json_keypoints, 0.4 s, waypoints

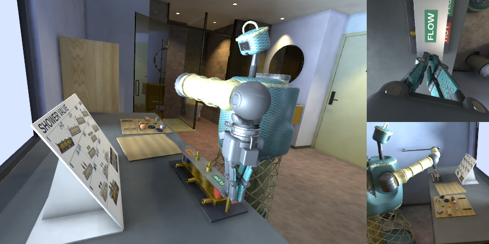R 694 452 90, 1 1 -100, -88 47 0, 8. Base. Camera 1056 693 364, -58 -78 -25, -81 58 9
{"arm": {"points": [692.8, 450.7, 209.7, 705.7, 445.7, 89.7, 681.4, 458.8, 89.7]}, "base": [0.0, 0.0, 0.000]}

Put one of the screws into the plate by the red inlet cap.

{"arm": {"points": [681.4, 448.7, 209.3, 684.4, 439.0, 89.3, 678.9, 458.3, 89.3]}, "base": [0.0, 0.0, -0.001]}
